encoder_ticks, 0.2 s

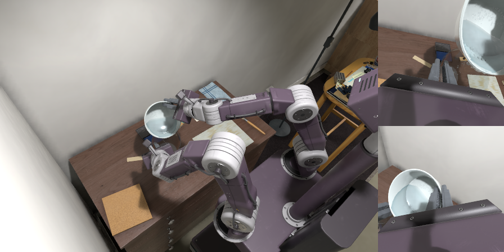R joints -51 23 87 -63 41 43, 527 143 360, 84 10 -53, 43 -72 55, 8. L joints 29 14 135 99 36 -127, 477 248 206, 72 -27 -64, -22 -96 16, 10. Torso joints 656. Camera -23 527 1098, 44 -41 -79, -62 -78 6
1469,2311,3033,1330,2519,2537,8,2382,2210,3579,3178,2461,606,10,656

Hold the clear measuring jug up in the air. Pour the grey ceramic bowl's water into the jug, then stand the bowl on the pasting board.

1439,2301,3085,1207,2541,2652,5,2383,2210,3580,3177,2463,607,7,657
